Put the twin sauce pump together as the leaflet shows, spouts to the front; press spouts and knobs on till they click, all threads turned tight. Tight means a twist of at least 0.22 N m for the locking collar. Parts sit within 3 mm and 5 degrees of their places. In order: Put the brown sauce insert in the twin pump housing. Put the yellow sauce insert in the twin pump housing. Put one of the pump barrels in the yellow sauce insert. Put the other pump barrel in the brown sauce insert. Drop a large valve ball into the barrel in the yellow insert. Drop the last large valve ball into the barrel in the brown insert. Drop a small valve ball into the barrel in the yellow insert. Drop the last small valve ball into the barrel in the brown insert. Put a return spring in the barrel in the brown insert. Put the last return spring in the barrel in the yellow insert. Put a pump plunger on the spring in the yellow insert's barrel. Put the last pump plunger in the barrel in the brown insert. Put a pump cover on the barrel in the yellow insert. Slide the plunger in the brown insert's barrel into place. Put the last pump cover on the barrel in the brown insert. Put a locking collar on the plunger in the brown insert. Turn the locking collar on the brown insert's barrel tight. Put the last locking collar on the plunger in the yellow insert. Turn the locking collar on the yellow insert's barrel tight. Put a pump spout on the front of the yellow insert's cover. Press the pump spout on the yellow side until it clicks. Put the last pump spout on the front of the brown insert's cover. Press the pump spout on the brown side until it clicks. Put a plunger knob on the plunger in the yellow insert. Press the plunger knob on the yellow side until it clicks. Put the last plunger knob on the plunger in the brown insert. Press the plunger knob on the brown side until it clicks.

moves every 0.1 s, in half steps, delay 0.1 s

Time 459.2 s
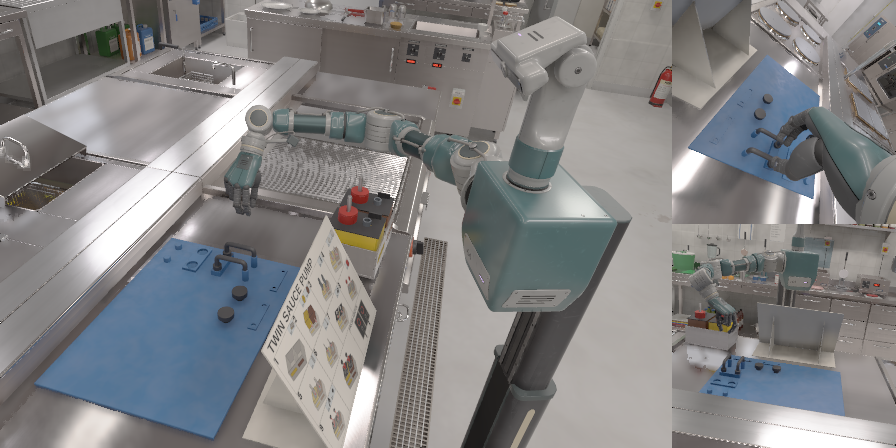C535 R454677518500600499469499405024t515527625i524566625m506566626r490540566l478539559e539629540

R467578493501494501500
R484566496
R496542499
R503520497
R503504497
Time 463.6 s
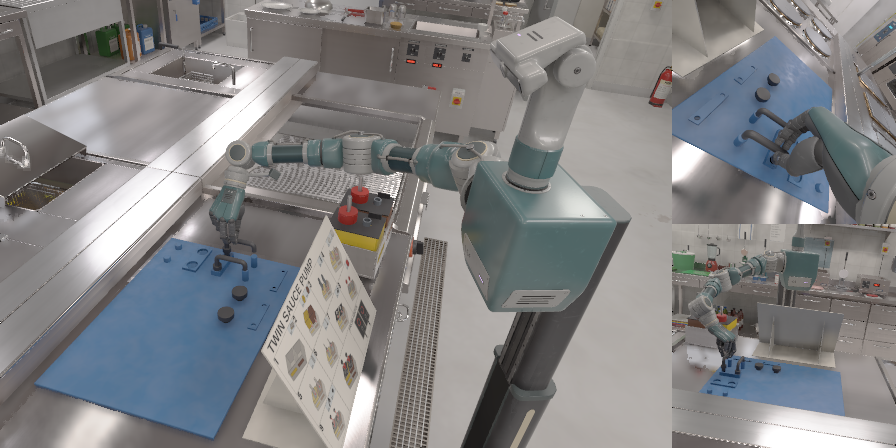C535 R445698517500600500474500403007t515536624i523557625m506557625r491541558l479540552e528638530

R546400475e546464545
R563410469e560466547
R576422465500502500500r500501499e569466547
R589434463
R597444466
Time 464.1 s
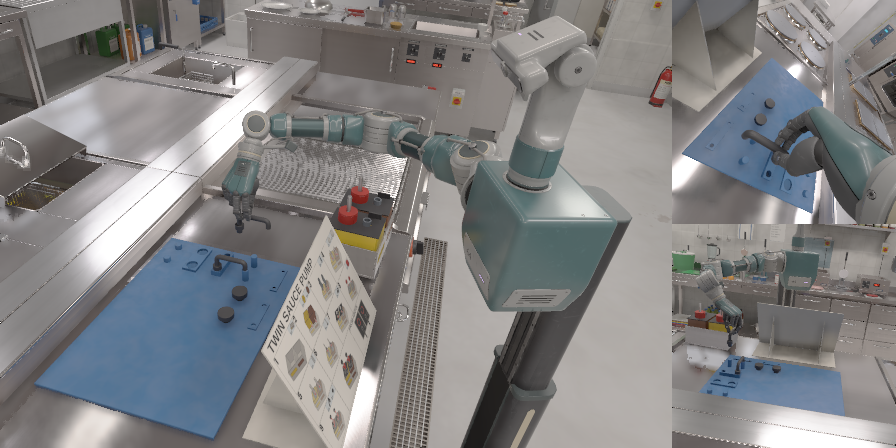C535 R460674510499600501472501404007t515535624i523557625m506557625r490542556l478541551e546626545

R601452470
R604458476500502497500
R609464483
R613470490501502499500
R613476498
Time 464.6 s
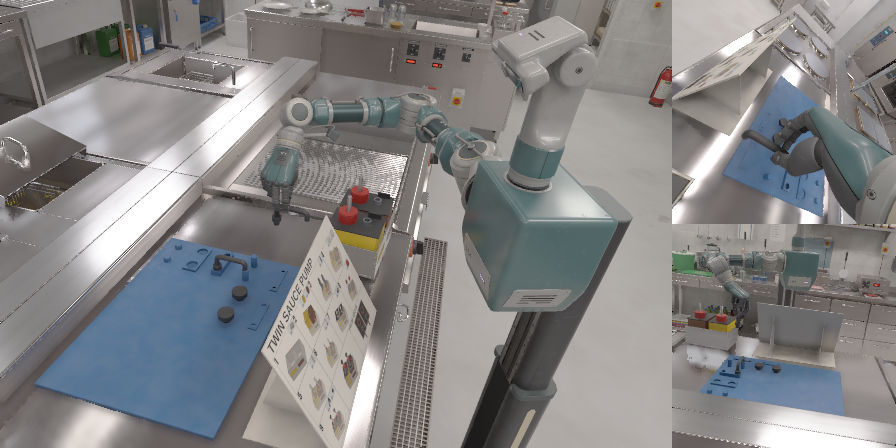C535 R483663505500600502471502404007t515536624i523557625m506557625r490542556l478541551e564617551

R613480507500502500500
R613486515499502499500e614442494
R611490524500502497500
R608496532501502499500
R607500539501502499500
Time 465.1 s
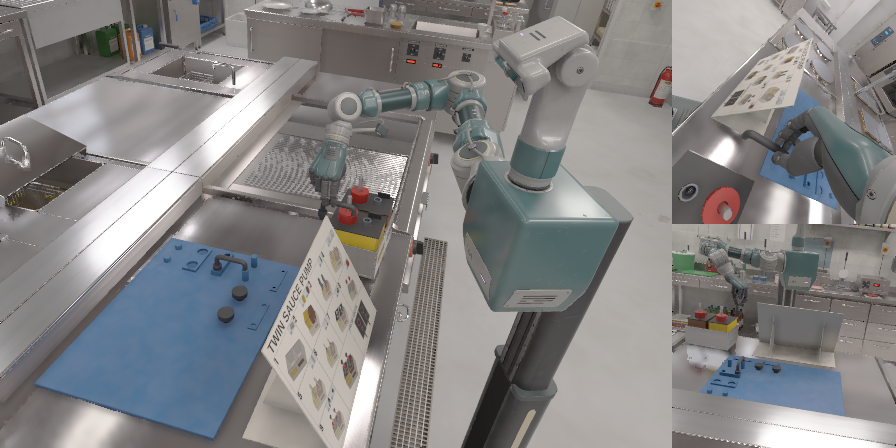C535 R515659508500600503469503405007t515536624i523557625m506557625r490542556l478541551e599599550

R603506544501502499500
R596510548
R578518543
R556524532
R531522519501502499500
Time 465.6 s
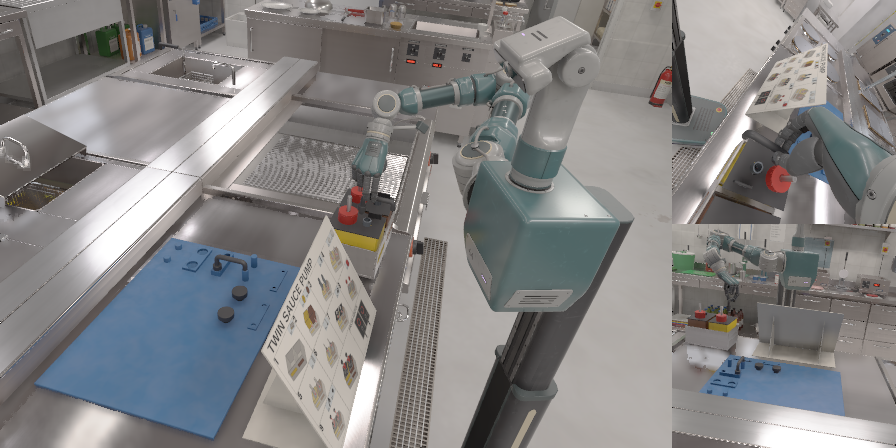C535 R538662519500600503468503405007t515535624i523557625m506557625r490542556l478541551e621593541

R513512510
R501504501501500499500
hold
hold
R500498497
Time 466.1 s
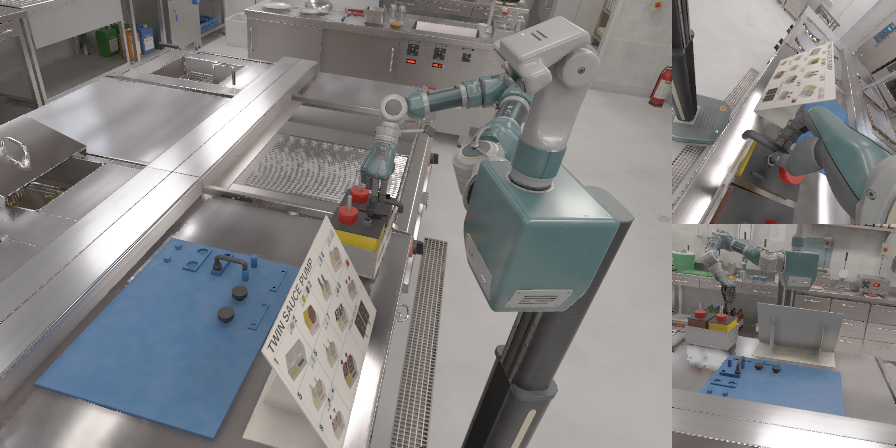C535 R541665521501600503468504405007t515536624i523557625m506557625r490542556l478541551e622593540

hold
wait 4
R496502499
hold
hold
hold
